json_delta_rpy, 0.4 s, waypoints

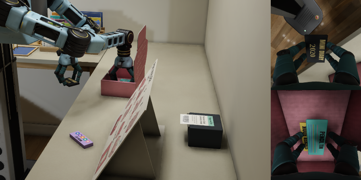R 475 56 25, 0 0 -100, -99 10 0, 63, tips 19 -40 131, 19 40 131, -19 39 131, -19 -40 131. L 225 16 37, 0 0 -100, 70 72 0, 51, tips 19 34 131, 19 -33 131, -19 -33 131, -19 34 131. Base. Camera 659 -1532 655, -7 92 -39, 100 9 3

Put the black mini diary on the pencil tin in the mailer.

{"right": {"position": {"x": -3.4, "y": -0.8, "z": 33.9}, "rotation": {"roll": 0.0, "pitch": 0.1, "yaw": -0.2}, "thumb": {"thumb_x": 0.0, "thumb_y": -1.0, "thumb_z": 0.5}, "index": {"index_x": 0.0, "index_y": 0.4, "index_z": 0.0}, "middle": {"middle_x": 0.0, "middle_y": 2.1, "middle_z": -0.1}, "ring": {"ring_x": 0.0, "ring_y": -1.2, "ring_z": 0.5}}, "left": {"position": {"x": 0.0, "y": -0.1, "z": 0.2}, "grip": 0.32, "thumb": {"thumb_x": 0.0, "thumb_y": -12.0, "thumb_z": -1.7}, "index": {"index_x": 0.0, "index_y": 17.2, "index_z": -3.4}, "middle": {"middle_x": 0.0, "middle_y": 14.3, "middle_z": -2.2}, "ring": {"ring_x": 0.0, "ring_y": -13.5, "ring_z": -2.2}}, "base": {"forward": -0.1, "left": -0.1, "turn_left": 0.0}}
